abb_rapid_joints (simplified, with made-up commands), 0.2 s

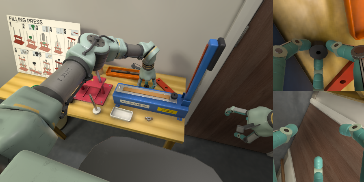R joints 84 69 -97 130 -140 76 -137, 453 -292 988, 40 13 -91, 91 2 41, 80, tips 0 -48 147, 42 24 147, -42 24 147. L joints 86 12 -117 53 -98 77 33, 622 122 882, 0 0 -100, 97 26 0, 31, tips 0 23 147, 21 -12 147, -20 -12 147. Torso joints 445. Base. Head 17 50. Camera 100 21 1476, 61 19 -77, 29 -96 0
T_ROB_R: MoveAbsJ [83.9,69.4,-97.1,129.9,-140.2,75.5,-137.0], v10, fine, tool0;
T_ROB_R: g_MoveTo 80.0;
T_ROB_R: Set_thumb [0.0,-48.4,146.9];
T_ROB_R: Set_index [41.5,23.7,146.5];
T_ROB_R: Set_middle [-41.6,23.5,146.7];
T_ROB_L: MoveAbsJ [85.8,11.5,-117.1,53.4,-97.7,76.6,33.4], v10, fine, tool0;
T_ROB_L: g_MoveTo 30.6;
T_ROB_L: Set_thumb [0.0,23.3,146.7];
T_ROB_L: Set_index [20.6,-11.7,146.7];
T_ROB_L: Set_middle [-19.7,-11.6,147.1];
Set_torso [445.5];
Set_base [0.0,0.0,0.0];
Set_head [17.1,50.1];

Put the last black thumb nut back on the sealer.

T_ROB_R: g_MoveTo 80.4;
T_ROB_R: Set_thumb [0.0,-48.5,146.9];
T_ROB_R: Set_index [41.6,23.9,146.5];
T_ROB_R: Set_middle [-41.6,23.1,146.7];
T_ROB_L: MoveAbsJ [87.7,12.2,-117.2,55.3,-97.6,77.8,33.7], v80, fine, tool0;
T_ROB_L: g_MoveTo 12.9;
T_ROB_L: Set_thumb [0.0,13.5,143.1];
T_ROB_L: Set_index [8.5,-5.1,141.7];
T_ROB_L: Set_middle [-7.6,-4.6,141.0];
Set_head [17.0,50.0];
